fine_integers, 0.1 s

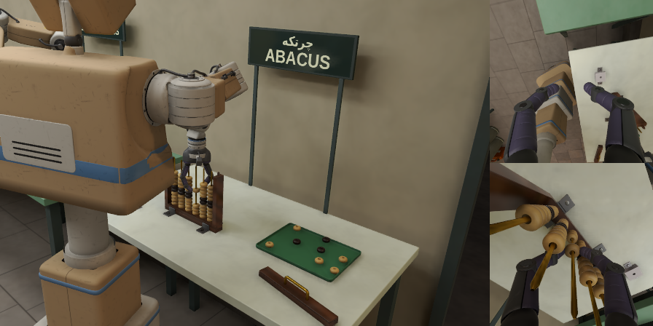R 433 -91 126, 0 0 -100, -49 87 0, 22, tips 0 -18 146, 0 20 147. L 359 329 284, 0 0 -100, 89 -45 0, 39, tips 0 28 146, 0 -28 147. Base. Camera -742 -667 712, 88 31 -35, 34 -94 4
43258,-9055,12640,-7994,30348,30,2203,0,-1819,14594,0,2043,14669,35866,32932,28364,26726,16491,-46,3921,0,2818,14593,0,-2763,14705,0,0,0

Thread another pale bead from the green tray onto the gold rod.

43330,-9031,12676,-7988,30346,31,2413,0,-2023,14597,0,2247,14671,35872,32925,28360,26734,16495,-41,3910,0,2754,14595,0,-2773,14700,1,2,0
